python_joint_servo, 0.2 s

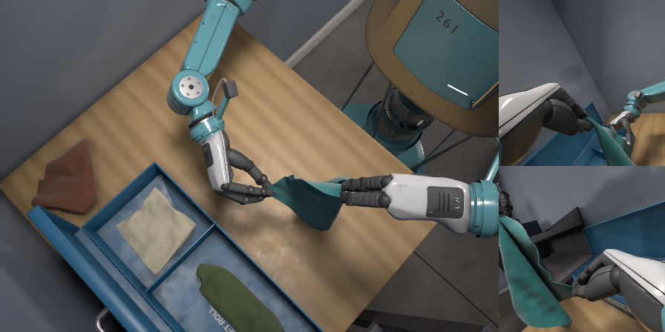R joints 50 34 -49 72 123 -51 -7, 530 -80 1045, -36 84 -41, 90 43 10, 0, tips 14 39 125, 21 50 125, 5 47 126. L joints 95 49 -84 118 61 -28 51, 488 28 1236, 21 -57 -79, -66 51 -55, 0, tips 13 -39 125, 20 -50 125, 4 -49 126. Torso joints 388. Base. Camera 682 18 1773, -22 -20 -96, -69 72 1
right.servo_j([0.878, 0.592, -0.858, 1.258, 2.144, -0.891, -0.122])
right.gripper.move(0.000)
right.move_thumb(0.014, 0.039, 0.125)
right.move_index(0.021, 0.050, 0.125)
right.move_middle(0.005, 0.047, 0.126)
left.servo_j([1.663, 0.863, -1.458, 2.065, 1.068, -0.491, 0.889])
left.gripper.move(0.000)
left.move_thumb(0.013, -0.039, 0.125)
left.move_index(0.020, -0.050, 0.125)
left.move_middle(0.004, -0.049, 0.126)
torso.move(0.388)
base.move(0.000, 0.000, 0.000)

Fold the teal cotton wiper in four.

right.servo_j([0.901, 0.661, -0.893, 1.372, 2.051, -0.803, -0.045])
right.move_thumb(0.016, 0.056, 0.119)
right.move_index(0.020, 0.039, 0.121)
right.move_middle(0.005, 0.043, 0.123)
left.servo_j([1.641, 0.885, -1.449, 2.079, 1.022, -0.512, 0.920])
left.move_thumb(0.017, -0.060, 0.118)
left.move_index(0.019, -0.038, 0.121)
left.move_middle(0.005, -0.042, 0.122)
